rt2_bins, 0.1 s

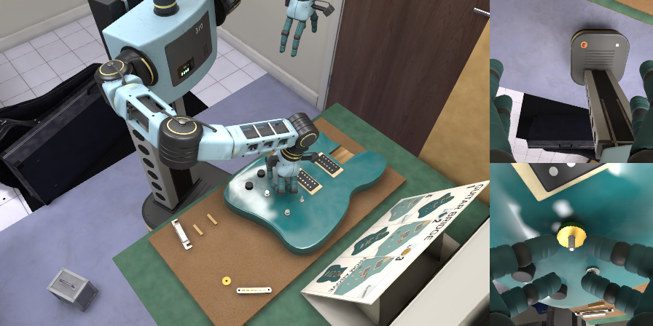R 478 -127 66, -18 -19 -97, 73 -68 0, 16, tips 19 -16 109, 19 16 109, -19 16 109, -19 -16 109. L 350 217 300, 0 0 -100, 0 -100 0, 112, tips 19 66 131, 19 -66 131, -19 -66 131, -19 66 131. Base. Camera 765 -709 1016, -34 50 -80, 85 53 -3

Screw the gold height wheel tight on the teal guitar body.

0 131 127 128 128 128 171 218 128 128 128 128 128 128 128 128 128 128 128 128 128 128 128 128 128 128 0 128 128 128 128 128 128 128 128 128 128 128 128 128 128 128
